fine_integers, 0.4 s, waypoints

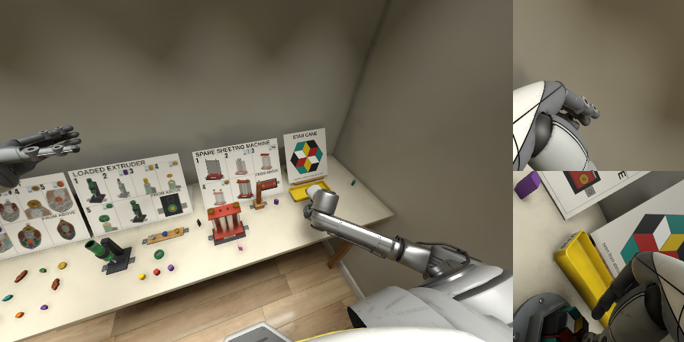R 537 -459 59, 4 -47 -88, 100 -1 5, 9, tips 16 32 133, 17 67 136, 7 49 68, -11 46 60. L 598 288 516, 44 -90 -1, -89 -44 12, 104, tips 9 10 133, 25 -112 135, 7 -113 135, -11 -113 131. Base. Camera 134 -25 730, 71 -23 -67, -30 -95 0
53750,-45912,5858,19526,19116,-4374,907,1566,3244,13326,1677,6680,13578,727,4863,6771,-1075,4633,5972,59817,28822,51616,15721,-8531,14447,10370,877,989,13310,2491,-11247,13484,651,-11254,13532,-1137,-11324,13129,0,0,0

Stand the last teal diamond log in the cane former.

53797,-46012,7002,19531,19097,-4285,778,1560,3310,13428,1691,6839,13576,734,4493,7590,-1071,4392,6876,59814,28772,51631,15717,-8537,14452,10370,877,989,13310,2492,-11247,13484,651,-11254,13532,-1137,-11324,13129,-35,13,3
